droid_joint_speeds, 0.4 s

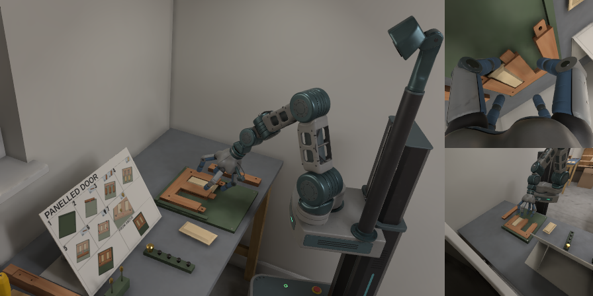R joints -67 111 15 128 -16 10 -26, 487 -72 903, 50 -11 -86, 84 -16 51, 100, tips 0 -60 158, 59 0 158, 0 59 157, -59 0 157. Torso joints 577. Base. Camera 418 1279 1850, 3 -86 -51, -99 -9 10

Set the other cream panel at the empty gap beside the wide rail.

[-0.30, -0.19, -0.27, 0.23, -0.02, 0.14, -0.11, 0.37, 0.000, 0.000, 0.000, 0.000, 0.000, 0.000, 0.000, 0.000, 0.000, 0.000, 0.000, 0.000, 0.000, 0.000, 0.000, 0.000]
